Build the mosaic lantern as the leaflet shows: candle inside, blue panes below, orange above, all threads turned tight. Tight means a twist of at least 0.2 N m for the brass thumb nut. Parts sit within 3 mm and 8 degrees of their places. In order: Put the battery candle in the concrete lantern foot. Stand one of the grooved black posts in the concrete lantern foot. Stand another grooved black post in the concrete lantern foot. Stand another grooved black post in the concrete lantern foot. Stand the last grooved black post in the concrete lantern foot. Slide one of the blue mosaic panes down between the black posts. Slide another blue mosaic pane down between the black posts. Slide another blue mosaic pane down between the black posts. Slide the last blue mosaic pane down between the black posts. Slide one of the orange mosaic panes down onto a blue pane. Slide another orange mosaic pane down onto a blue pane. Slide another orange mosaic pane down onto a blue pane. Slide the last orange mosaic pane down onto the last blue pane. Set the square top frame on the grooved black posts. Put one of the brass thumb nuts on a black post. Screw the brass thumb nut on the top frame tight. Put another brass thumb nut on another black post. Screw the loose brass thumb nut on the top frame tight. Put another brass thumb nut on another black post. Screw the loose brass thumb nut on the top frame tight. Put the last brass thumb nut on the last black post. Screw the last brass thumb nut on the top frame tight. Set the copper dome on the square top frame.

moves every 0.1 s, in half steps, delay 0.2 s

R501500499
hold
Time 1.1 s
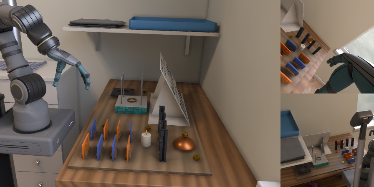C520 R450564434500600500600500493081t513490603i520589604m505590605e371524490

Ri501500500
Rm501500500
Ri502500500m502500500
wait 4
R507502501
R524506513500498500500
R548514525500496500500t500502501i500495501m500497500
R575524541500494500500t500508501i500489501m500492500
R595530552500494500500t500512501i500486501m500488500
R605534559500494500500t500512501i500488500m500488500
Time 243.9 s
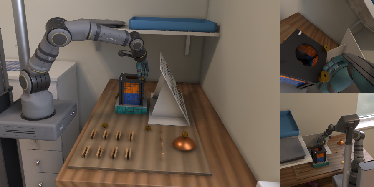C520 R506589548501600499536500593032t513517604i520561605m506561605e425532492

R501502499501390501500t500505500i500495500m500495500
R499502499500412500500
R499502499499444501500t500504500i500495500m500495500
R499500499499470501500t500504500i500495500m500495500
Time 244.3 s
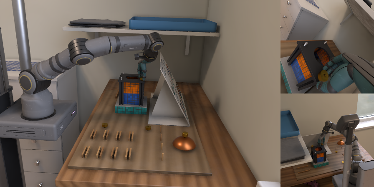C520 R506589548500600501462499592027t513519604i520558605m506558605e445550496

Rt500504500i501500500m500499500
Rt500504500m500501500
Rt500503499i500496499m500498499
Rt500506498i499493498m500494498
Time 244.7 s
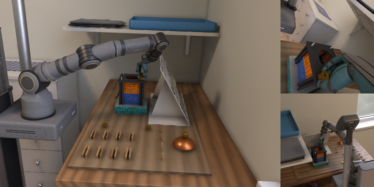C520 R506589548500600500445500583021t513523605i520557606m506556606e450557505

Rt501509497i498491498m500492497
R500498497500502500500m500494498
R500498497500522500500i499494498
R500498497500548500500
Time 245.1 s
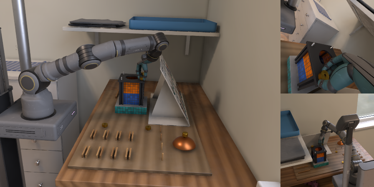C520 R506590548500600500445500583019t513524604i520555605m506555605e450557505

R500498497501582499500
R500496497501606499500e416416419
R499496499500622500500
R499498499500626500500
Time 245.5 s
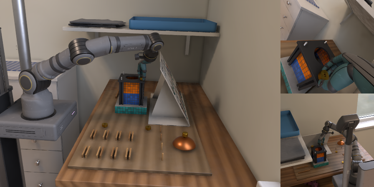C520 R506590548500600500477500597018t512524604i520555605m506554605e445550496

R499498499500628500500
R499500499500626500500
R499500499500622500500
R499500499501616499500
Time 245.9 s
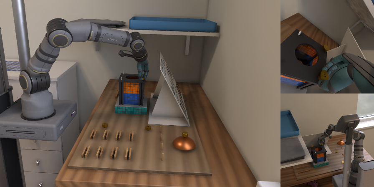C520 R506590548499600499554501584018t512524604i520555605m506554605e426533492

R499498499501612499500t504509498i499494499
R500498500501610499500
R500498500499612499500
R500498500499618499500
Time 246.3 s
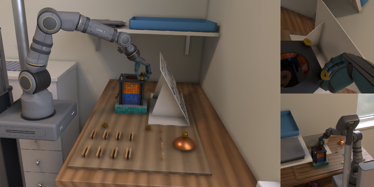C520 R506590548499600500597501526018t512524604i520555605m506554605e413523507

R501498501499624499500
R503498500497626497500
R503498500497628497500
R503498500499628499500
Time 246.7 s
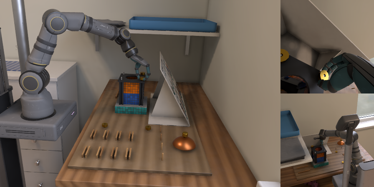C520 R506590548499600501588502453018t513523604i520554605m506553605e416524515

R503498500499622499500
R503498500497604500500e575578549
R500498500497580500500t503507498i499497499m500498499
R501500499t501502500i500499500m500499500
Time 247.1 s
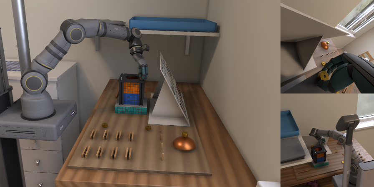C520 R506589548500600501528501404018t511522604i520554605m506553605e430535526

R501500499500506500500t501499500i500501500m500501500
R501500499501468499500t501498500i500501500m500501500
R501500499501438499500t501498500i500502500m500502500
R501498499500408500500t500497500i500503500m500502500
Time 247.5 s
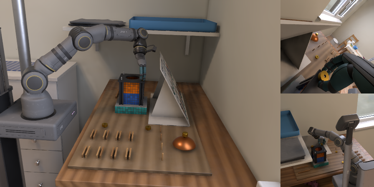C520 R506590548499600500506500400021t511521604i520555605m506554605e437543530

R501498499500388500500t500495500i500506500m500506500
R499498499500378500500t501497500m500506500
R497498497501376499500m500504500
R499500499503376500500
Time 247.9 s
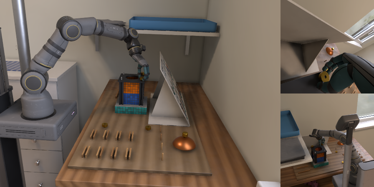C520 R506590548500600500562500421029t512518604i520559605m506559605e427532523

R499500499503378500500
R501500499503382500500
R501498499501388499500
R504498499501392499500e516506445
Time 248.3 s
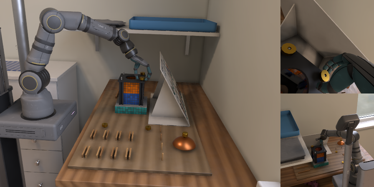C520 R506590548499600500599501489032t513517604i520561605m506561605e413523514

R504498499501392499500
R504496499503388500500
R503494500504382501500
R503494500504378501500
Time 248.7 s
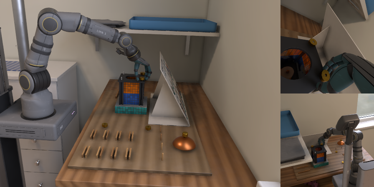C520 R506590548500600498583501556032t513517604i520561605m506561605e414524505

R503496497504374501500
R503500497504374501500
R501502499501376501500t500501500i500499500
R501502499500388500500t500506500i500495500m500495500
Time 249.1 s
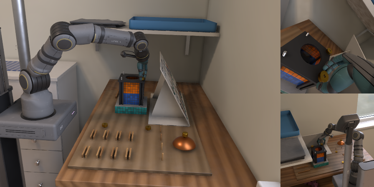C520 R506589548501600500518500598032t513517604i520561605m506561605e430536491

R499502499500408500500
R499502499499438501500i500495500m500495500
R499500499499466501500t500504500i500495500m500495500
Rt500504500i500494500m500495500
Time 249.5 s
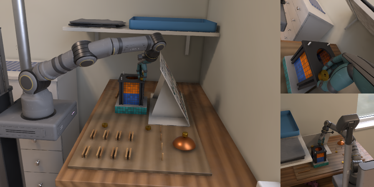C520 R506590548501600501452499588023t513522604i520558605m506557605e447553499

Rt500502499i499499499m500499499
Rt500506499i499498499m500498499
Rt501510497i499496498m499496498
hold
Rt501510497i499493498m500494498
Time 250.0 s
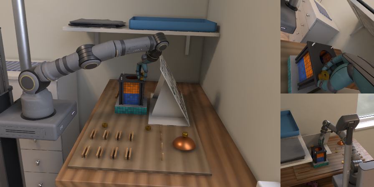C520 R506590548500600500444500583020t513524604i520556605m506556605e450557505

R500498500500516500500i499494499m500494498
R500498500500542500500t500506499i499495500m500496499
R499498499500576500500
R499498499500602500500i499496499
R499498499500618500500t500508498e404408441
